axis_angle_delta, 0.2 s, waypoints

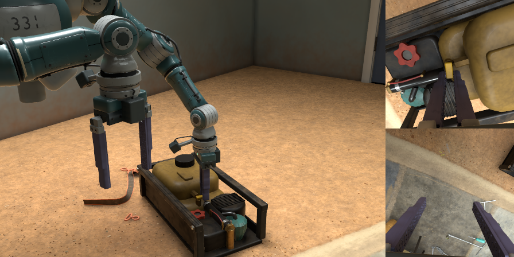R 348 22 376, 0 0 -100, 0 100 0, 80. L 193 411 109, 0 0 -100, -84 54 0, 12. Camera 869 -386 694, -63 70 -35, 75 66 -2

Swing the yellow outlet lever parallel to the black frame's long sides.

right position: 0.1 -0.1 0.0
left position: 0.7 -0.5 0.0; rotation: 0.00 0.00 -1.00 14.4; gripper: 0.8
